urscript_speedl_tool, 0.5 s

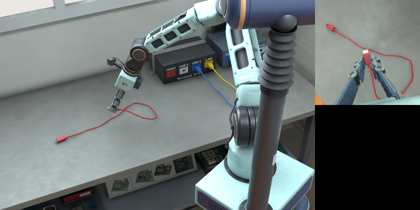R -199 1018 1312, -40 91 10, 23 0 97, 17. Base. Camera 1112, -2 61 79, 100 4 0

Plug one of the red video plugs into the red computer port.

speedl(in_tool([-0.139, 0.177, -0.060, -0.29, 0.00, 0.63]), a=5)
rq_move(255)
set_base([0.000, 0.000, 0.000])
